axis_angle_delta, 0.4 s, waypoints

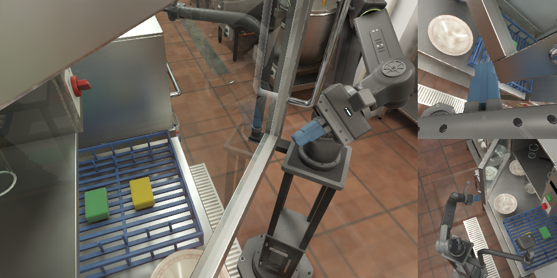R 309 -54 1232, 58 -61 -53, -24 -76 61, 0. Camera 725 -34 1597, -64 -32 -69, -45 89 0

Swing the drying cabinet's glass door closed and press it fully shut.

position: 0.2 -2.0 0.0; rotation: -0.81 -0.49 -0.32 4.0
